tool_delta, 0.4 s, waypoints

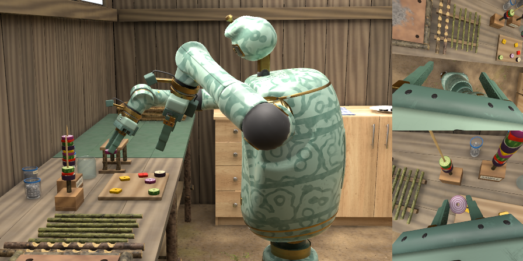R -301 402 1731, -53 83 -20, -35 0 94, 40. L -78 260 1256, -35 90 26, 16 -21 96, 110. Base. Camera 586, 0 19 98, 100 1 0

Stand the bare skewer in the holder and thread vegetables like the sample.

R659478493499500503497 L500500500500500500500 B500500500
